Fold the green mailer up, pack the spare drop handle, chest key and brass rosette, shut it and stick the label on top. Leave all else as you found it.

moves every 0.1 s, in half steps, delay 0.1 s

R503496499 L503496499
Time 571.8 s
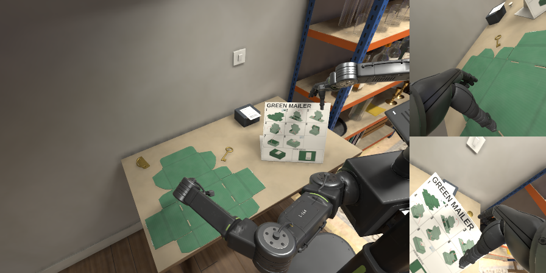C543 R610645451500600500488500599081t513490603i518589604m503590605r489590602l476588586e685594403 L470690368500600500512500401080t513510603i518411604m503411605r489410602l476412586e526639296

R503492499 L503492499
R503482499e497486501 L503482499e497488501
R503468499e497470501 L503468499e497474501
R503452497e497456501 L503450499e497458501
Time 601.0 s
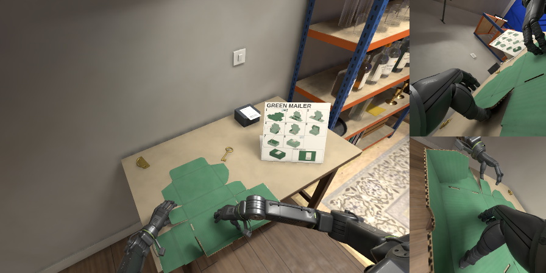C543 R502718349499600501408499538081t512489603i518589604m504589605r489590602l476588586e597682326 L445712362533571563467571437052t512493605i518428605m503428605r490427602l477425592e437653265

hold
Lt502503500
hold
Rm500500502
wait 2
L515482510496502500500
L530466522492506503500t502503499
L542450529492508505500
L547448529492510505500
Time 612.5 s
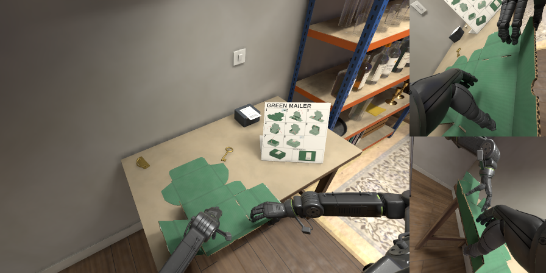C543 R536709346463593504408463511060t513506606i518577606m503579605r490581602l477580590e642654324 L492711345500600498474498404080t512510603i518411604m503411605r489410602l477414587e443667260

L501532498
hold
hold
hold
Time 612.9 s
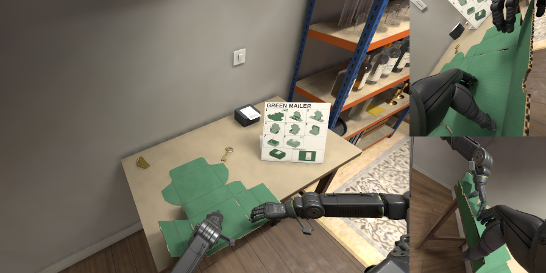C543 R536709345463593504408463511070t513498605i518580605m503581605r490581602l477580590e642654324 L493718345500600501477501403080t512510603i518411604m503410604r489410602l477415587e446671259

Lt501500500m500500502
hold
R497498501 Lm500499503
R499500502
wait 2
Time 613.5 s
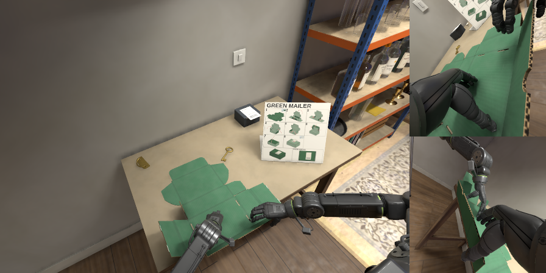C543 R536709346463593504408463511070t513498605i518580605m503581605r490581602l477580590e642655324 L493718345500600502477502403080t513511603i518411604m503411605r489410602l477414587e446671259

hold
R486490525 Lm500498502
R475482548
R456472558500492500500
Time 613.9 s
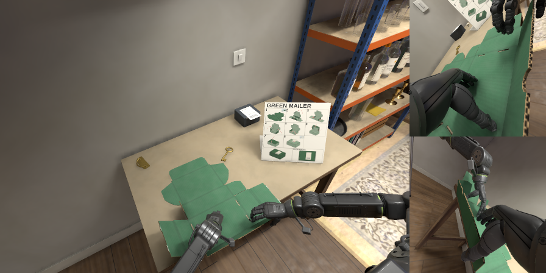C543 R536709346463593504408463511070t513498605i518580605m503581605r490581602l477580590e641655325 L493718345500600502477502403080t513511603i518411604m503411605r489410602l477414587e446671259

R444466551500484500500
R430466531500480500500 Lm501497501
R425472512500478500500t499500500i500498500m500498500r500498500l500499500
R423484490500478500500t500507501i500497500r500494500l500496501 Lm501496500
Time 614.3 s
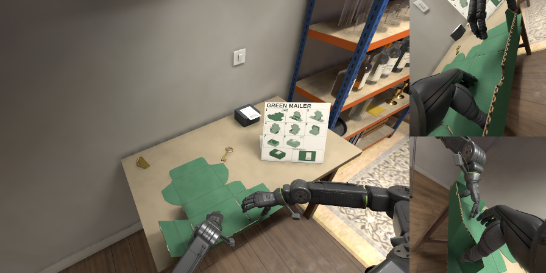C543 R527705355463593501407463504072t513496604i518581605m503581605r490581602l477580590e633657331 L493717345500600502477502403080t513511603i518411604m503412606r489410602l477414587e446671259

R428494470500478500500t500516502i500493501m500496500
R440508451500478500500t501527501i500489501m500494500e450524513
R456516440502478501500t501527500i500489501m500494500
R475526432501478503500t502527496i500488499m500493499r500499500 Lm500496500
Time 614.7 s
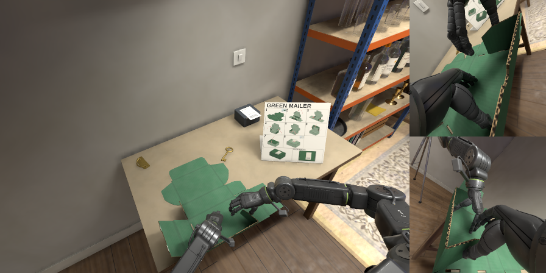C543 R515703351463593496407463491057t512506606i518574606m503577605r490576602l477574592e622662335 L493718345500600502477502403080t513511603i518411604m504411605r489410602l477413586e446671259

R489530434499480502500t503523492i500486497m500490498r500498500l500502500
R497524452t500482499i500506499m500500501l500501500
R501508481t500469501i500511500m500503501l500501500 Lm500496501
R506480528500498500500t499463501
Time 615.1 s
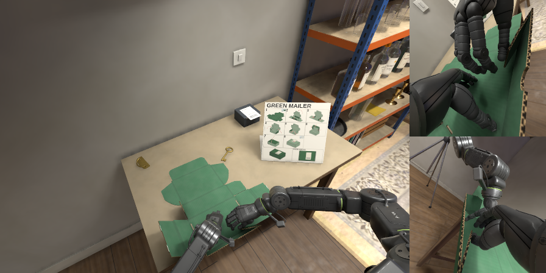C543 R511708340463593492409462481020t514531601i518560605m503568604r490574602l477575592e619665334 L493718345500600502477502403080t513511603i518411604m504411605r489410602l477413586e446671259

R514460565t501475498 Lt499500500
R535454586t501486498m500501500
R557464592t500499500i500503500m500503500r500502500l500502499
R568478597499508504500t500509502i500502500 L501508496
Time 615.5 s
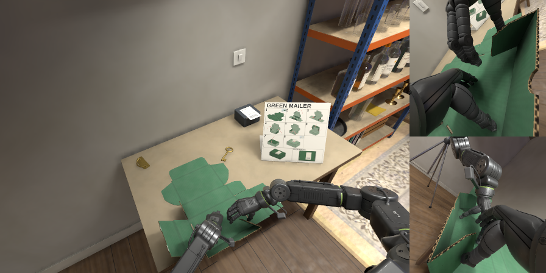C543 R515703350463593492410462480068t513492602i518573605m503573605r490574602l477575592e621662336 L492718345500600502477502403080t512511603i518411604m504411605r489410602l477413586e446671259

R569490604500518506500i500503500m500503500r500503500l500503499 L503500497m499495501
R560496611498524510500 L501496496503502499500
R552498614499526515500 L500492496515502495500
R536500619498526521500e484516498 L499486491524500492500t501500500m500499500
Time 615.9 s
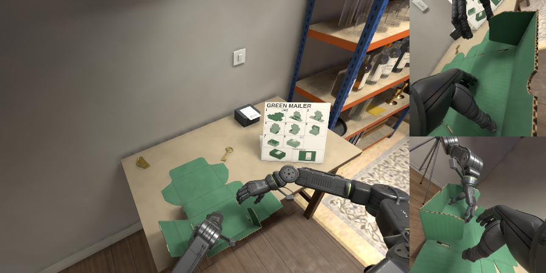C543 R525701366460591494410459487062t513501604i518576605m503576605r490576602l477576591e625661334 L493717345500600502477502403080t512511603i518411604m503408606r489410602l477413586e446671258

R522500620501526526500t500501500e461528502 L498482489529500492500m501503499
R508502623501524530500e435536507 L498482489531500493500m501504499
R505506620503522531500t500502500i500499500m500499500r500498500l500499500 L497486490530500494500
R502520600502520529500t500505500i500497500 L498498493521500495500
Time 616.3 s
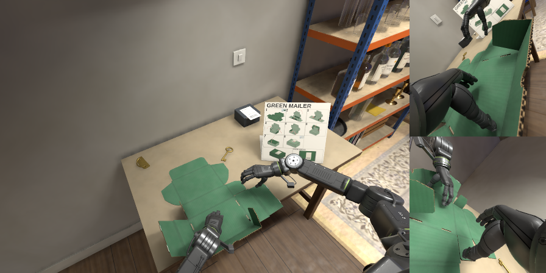C543 R530701388446584500416446501061t513502604i518576605m503576605r490577602l477578591e620665335 L493715344504598518477518404080t513511603i518411604m503409605r489410602l477413586e444673251

R502534572503518525500t500503500i500498500m500498500l500499501 L500506496
R504550540502516522500t500506500i500497500r500497500l500498501 L499508497
R500558517502514518500t500514499i500492500m500495499 L499508497
R482546497502510511500t500502500i500499500m500499500
